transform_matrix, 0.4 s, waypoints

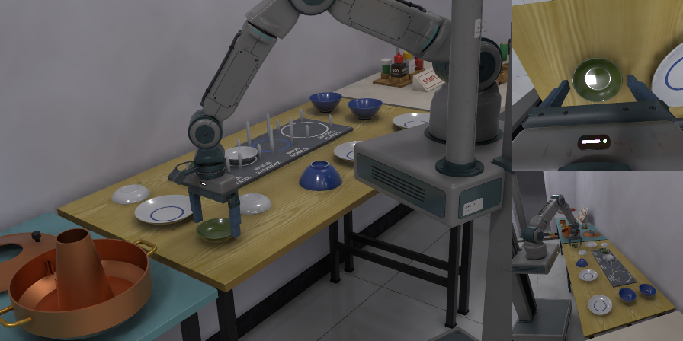R 271 519 35, 0 0 -100, 95 31 0, 110. Base. Camera -896 1017 679, 82 -43 -38, -49 -87 -8
matrix: -0.310 0.951 0.003 0.271 0.951 0.310 0.000 0.519 -0.001 0.003 -1.000 0.035; gripper: 0.110
base: 0.000 0.000 0.000

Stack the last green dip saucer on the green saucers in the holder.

matrix: -0.310 0.951 0.003 0.271 0.951 0.310 0.002 0.519 0.001 0.004 -1.000 0.027
